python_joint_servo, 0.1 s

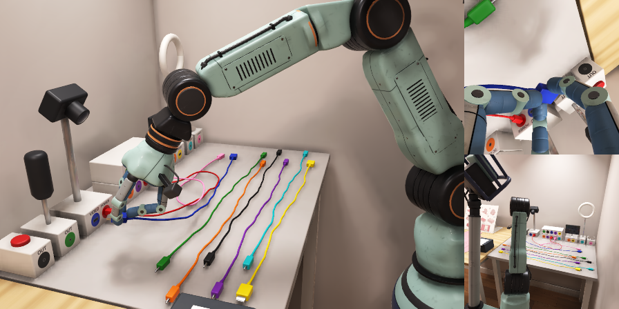R joints -30 11 92 -15 36 13, 551 280 89, 45 20 -87, 79 36 50, 12, tips 0 -8 132, 16 6 148, -15 6 147. Torso joints 51. Base. Camera 149 843 446, 30 -89 -35, -95 -32 -2
arm.servo_j([-0.528, 0.194, 1.602, -0.257, 0.630, 0.225])
arm.gripper.move(0.012)
arm.move_thumb(0.000, -0.008, 0.132)
arm.move_index(0.016, 0.006, 0.148)
arm.move_middle(-0.015, 0.006, 0.147)
torso.move(0.051)
base.move(0.000, 0.000, 0.000)

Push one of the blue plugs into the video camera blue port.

arm.servo_j([-0.556, 0.208, 1.561, -0.392, 0.701, 0.491])
arm.gripper.move(0.000)
arm.move_thumb(0.000, -0.007, 0.132)
arm.move_index(-0.001, 0.001, 0.140)
arm.move_middle(0.001, -0.001, 0.138)
